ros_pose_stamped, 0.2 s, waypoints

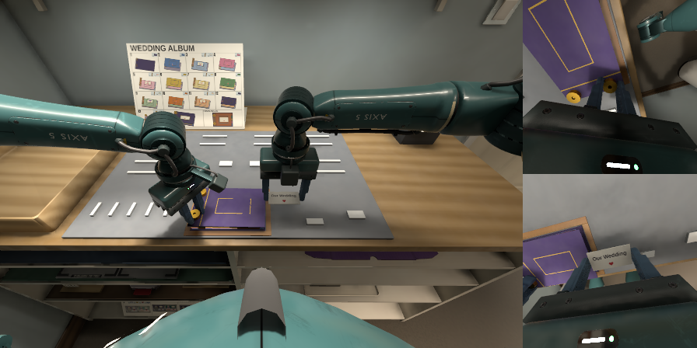R 420 -52 71, 0 0 -100, 0 -100 0, 72. L 384 153 46, 0 0 -100, -83 55 0, 22. Base. Head 0 44. Camera 111 0 434, 72 0 -69, 0 -100 0
right_pose: {position: {x: 0.4201, y: -0.0525, z: 0.0709}, orientation: {x: -1.000, y: 0.002, z: 0.001, w: 0.001}}
right_gripper: {position: 0.0723}
left_pose: {position: {x: 0.3841, y: 0.1532, z: 0.0463}, orientation: {x: -0.472, y: 0.881, z: 0.002, w: 0.001}}
left_gripper: {position: 0.0224}
base: {forward: 0.0000, left: 0.0000, turn_left: 0.000}
head: {pan: 0.001, tilt: 0.766}

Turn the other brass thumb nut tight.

right_pose: {position: {x: 0.4202, y: -0.0525, z: 0.0712}, orientation: {x: -1.000, y: 0.001, z: 0.001, w: 0.001}}
right_gripper: {position: 0.0708}
left_pose: {position: {x: 0.3843, y: 0.1532, z: 0.0465}, orientation: {x: -0.237, y: 0.972, z: 0.003, w: -0.002}}
left_gripper: {position: 0.0174}
base: {forward: 0.0000, left: 0.0001, turn_left: 0.000}
head: {pan: -0.002, tilt: 0.767}
